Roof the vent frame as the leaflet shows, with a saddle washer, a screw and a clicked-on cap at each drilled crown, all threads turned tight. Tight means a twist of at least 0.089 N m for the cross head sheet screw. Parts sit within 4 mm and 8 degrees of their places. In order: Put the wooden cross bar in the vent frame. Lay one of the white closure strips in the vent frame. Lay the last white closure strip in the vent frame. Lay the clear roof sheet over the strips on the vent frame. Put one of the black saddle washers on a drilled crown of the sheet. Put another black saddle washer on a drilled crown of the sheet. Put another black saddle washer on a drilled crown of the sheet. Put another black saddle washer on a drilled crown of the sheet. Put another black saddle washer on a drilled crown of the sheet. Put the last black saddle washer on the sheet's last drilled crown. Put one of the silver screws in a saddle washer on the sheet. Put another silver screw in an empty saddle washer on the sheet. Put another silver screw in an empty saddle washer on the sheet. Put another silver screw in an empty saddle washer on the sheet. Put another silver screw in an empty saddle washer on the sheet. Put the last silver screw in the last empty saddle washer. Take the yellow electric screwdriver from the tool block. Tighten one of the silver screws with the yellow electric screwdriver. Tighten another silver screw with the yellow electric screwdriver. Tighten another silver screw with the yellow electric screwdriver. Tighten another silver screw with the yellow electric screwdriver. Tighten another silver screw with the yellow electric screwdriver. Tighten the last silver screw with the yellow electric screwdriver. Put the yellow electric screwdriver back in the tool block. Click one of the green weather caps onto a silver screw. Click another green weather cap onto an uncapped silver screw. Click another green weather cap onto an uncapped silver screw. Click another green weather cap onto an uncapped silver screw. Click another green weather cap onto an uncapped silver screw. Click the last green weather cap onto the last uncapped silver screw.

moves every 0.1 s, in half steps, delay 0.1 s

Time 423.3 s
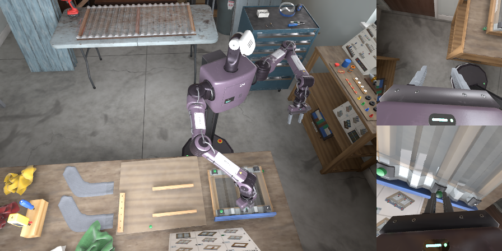C555 R589832337515597479582500557015e519739390 L684802471506593463401501486062e668728569

R499510501
R496512502
R496512502
R499510501
R497514503
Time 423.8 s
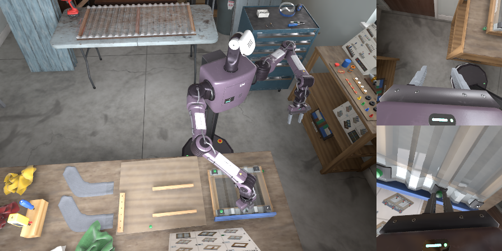C555 R589834337515597478582500557015e521741390 L684802471506593463401501486062e668728569

R497516503
R496516502
hold
hold
R496512502
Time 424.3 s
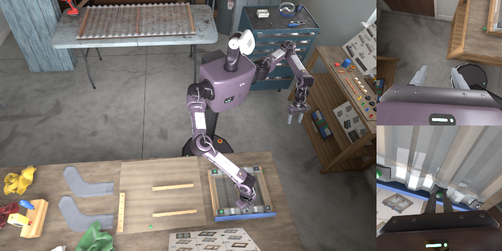C555 R589834337515596478582500557015e521741390 L684802471506593463401501486062e668728569

R496506502
R496500502
R496496502
hold
hold
